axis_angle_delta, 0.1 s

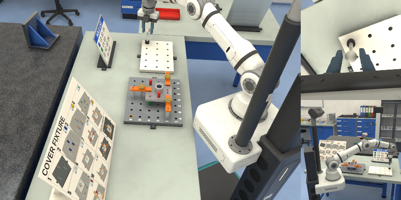R 788 124 952, 0 0 -100, -68 -73 0, 37. Base. Camera -497 773 1816, 63 -34 -70, -44 -90 4

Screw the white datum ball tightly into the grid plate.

position: 0.0 0.0 0.1; rotation: 0.00 0.03 1.00 0.5; gripper: 1.4
base: 0.0 0.0 0.0
